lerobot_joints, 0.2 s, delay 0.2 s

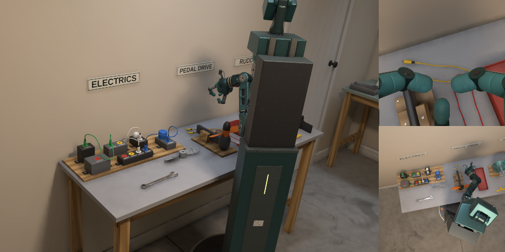R joints -1 9 141 46 -94 121, 480 107 1042, 60 16 -79, -15 -94 -31, 24, tips 0 -21 137, 18 10 137, -18 10 137. Torso joints 689. Base. Camera -1544 610 1773, 90 -16 -41, -14 -99 9
{"j1.pos": -0.7, "j2.pos": 9.4, "j3.pos": 140.6, "j4.pos": 46.2, "j5.pos": -93.8, "j6.pos": 121.0, "grip.pos": 17, "thumb_x.pos": 0.0, "thumb_y.pos": -20.8, "thumb_z.pos": 136.8, "index_x.pos": 17.8, "index_y.pos": 10.3, "index_z.pos": 136.5, "middle_x.pos": -17.6, "middle_y.pos": 10.1, "middle_z.pos": 136.6, "t1.pos": 688.5, "forward.pos": 0.0, "left.pos": 0.0, "turn_left.pos": 0.0}

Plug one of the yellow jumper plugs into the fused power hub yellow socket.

{"j1.pos": -1.9, "j2.pos": 12.4, "j3.pos": 133.9, "j4.pos": 48.6, "j5.pos": -94.6, "j6.pos": 119.8, "grip.pos": 17, "thumb_x.pos": 0.0, "thumb_y.pos": -20.0, "thumb_z.pos": 136.8, "index_x.pos": 18.1, "index_y.pos": 10.0, "index_z.pos": 136.9, "middle_x.pos": -17.6, "middle_y.pos": 9.9, "middle_z.pos": 136.6, "t1.pos": 688.5, "forward.pos": 0.1, "left.pos": 0.0, "turn_left.pos": 0.0}
